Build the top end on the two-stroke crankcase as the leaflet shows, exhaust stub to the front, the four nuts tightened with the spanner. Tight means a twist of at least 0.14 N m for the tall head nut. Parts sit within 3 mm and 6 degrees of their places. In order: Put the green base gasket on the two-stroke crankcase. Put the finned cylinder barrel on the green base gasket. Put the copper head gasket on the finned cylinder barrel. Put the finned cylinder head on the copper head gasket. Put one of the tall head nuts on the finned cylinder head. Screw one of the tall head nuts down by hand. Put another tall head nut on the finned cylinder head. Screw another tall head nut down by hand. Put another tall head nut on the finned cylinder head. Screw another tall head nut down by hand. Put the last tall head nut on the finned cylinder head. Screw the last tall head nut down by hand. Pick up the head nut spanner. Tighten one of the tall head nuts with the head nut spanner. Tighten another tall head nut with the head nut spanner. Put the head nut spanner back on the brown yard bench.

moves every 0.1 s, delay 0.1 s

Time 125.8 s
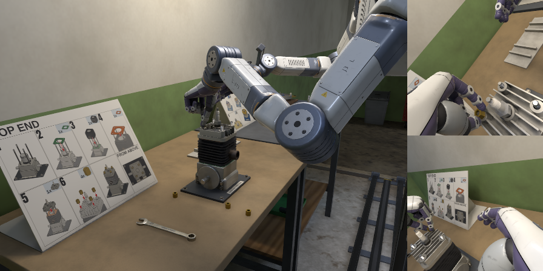C517 R528554538484557419402500519096t515480619i521614620m504615621r487615618l472612597e640531590 L502563492497600504556506417000t505462624i526445626m507455570r490459562l479460556e550545401

Lt502505500i498494500
Lt508506500i492494500
Lt512505500i489495500
Lt510502499i492499499
Lt506496499i496505499
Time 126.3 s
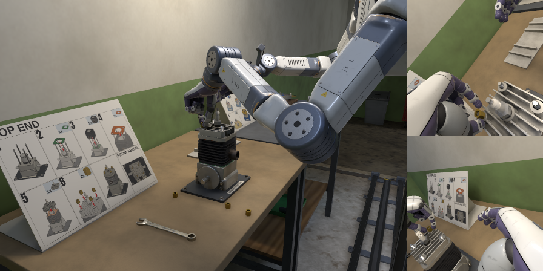C517 R528554538484557419402500519096t515480619i521614620m504615621r487615618l472612597e640531590 L502563492497600504556506417007t515468624i517437625m507455570r490459562l479460556e550545401

Lt502489498i500511498
Lt500486497i501514497
Lt498488497
Lt497488496i502512496
Li503512496
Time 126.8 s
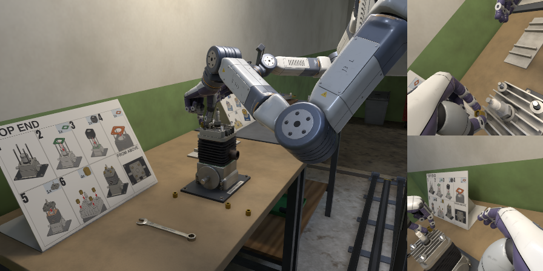C517 R528554538484557419402500519096t515480619i521614620m504615621r487615617l472612597e640531590 L502563493497600504556506417001t516465624i516441626m507455570r490459562l479460556e550545401

Lt498487496i504513496
hold
Lt499486496
Lt500485497i501513496
Li501513496
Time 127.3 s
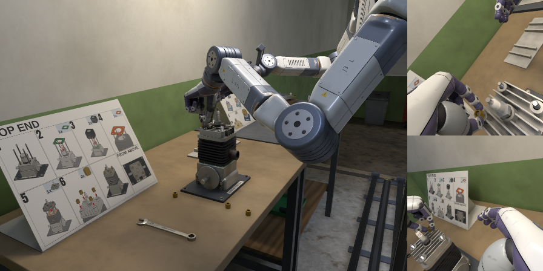C517 R528554538484557419402500519096t515480619i521614620m504615621r487615618l472612597e640531590 L502563492497600505556506417000t511464624i520443626m507455570r490459562l479460556e550545401

hold
Lt497497499i504501499
Lt495500499i505499499
Lt496501499i505498499
Lt500503500i500496500
